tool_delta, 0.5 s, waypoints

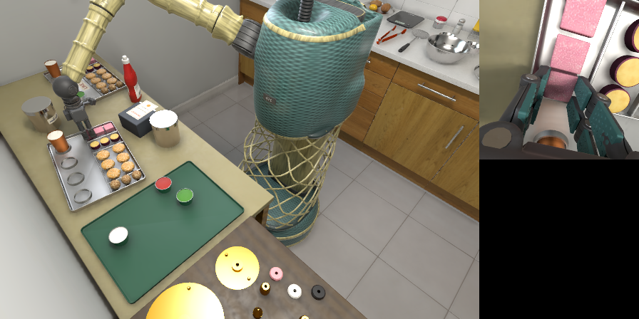R -649 903 960, 0 100 0, 55 0 -83, 35. Base. Camera 938, 2 74 67, 100 -2 0

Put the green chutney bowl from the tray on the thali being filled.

R500500501500500500507 B500500500
